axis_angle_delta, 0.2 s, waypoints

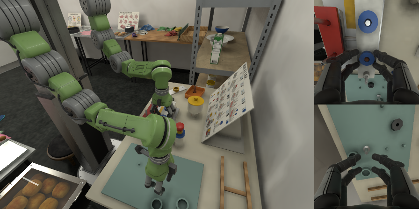R 580 -294 95, 0 0 -100, 19 98 0, 25, tips 18 -20 147, 18 20 147, -18 20 146, -18 -20 146. L 480 14 96, 0 0 -100, 100 0 0, 33, tips 18 23 147, 18 -26 147, -18 -26 147, -18 24 147. Camera 682 -530 633, -31 72 -62, 93 35 -5

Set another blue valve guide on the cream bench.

right position: 0.0 0.0 0.0; gripper: 2.5; thumb: 0.0 0.0 -0.1; index: 0.0 0.0 0.0; middle: 0.0 0.0 0.0; ring: 0.0 0.0 0.0
left position: 0.1 0.0 -0.1; rotation: 0.54 -0.74 -0.40 0.1; gripper: 2.2; thumb: 0.0 -1.1 0.0; index: 0.0 0.0 0.0; middle: 0.0 -0.1 0.0; ring: 0.0 -1.2 0.0
